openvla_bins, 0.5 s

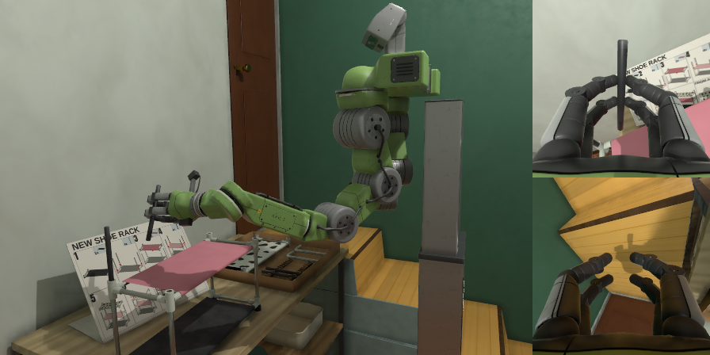R 443 152 1935, 2 79 62, -69 46 -56, 24, tips 18 -20 146, 18 20 146, -18 20 146, -18 -21 147. L -290 84 1021, -84 12 53, 54 34 77, 7, tips 19 12 146, 18 -11 146, -18 -11 147, -18 11 147. Base. Camera 1373, -3 -99 -14

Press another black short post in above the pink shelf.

128 128 128 128 128 128 48 128 128 128 128 128 128 128 128 128 128 128 128 159 138 42 183 81 120 0 128 127 127 128 127 129 128 127 129 128 128 128 128 128 128
